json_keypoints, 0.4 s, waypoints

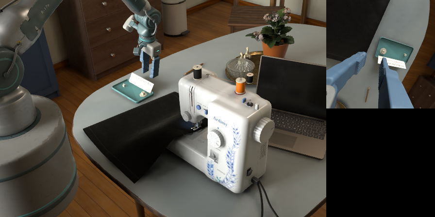R 657 87 891, 1 18 -98, 8 98 18, 37. Base. Camera -312 -979 1683, 58 59 -57, 68 -73 -7
{"arm": {"points": [655.0, 65.5, 1008.6, 654.4, 59.4, 885.4, 659.0, 115.2, 895.8]}, "base": [0.0, 0.0, 0.000]}

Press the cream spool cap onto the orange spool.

{"arm": {"points": [655.3, 106.9, 945.6, 655.2, 101.6, 822.3, 659.9, 157.4, 833.1]}, "base": [0.1, 0.3, 0.000]}
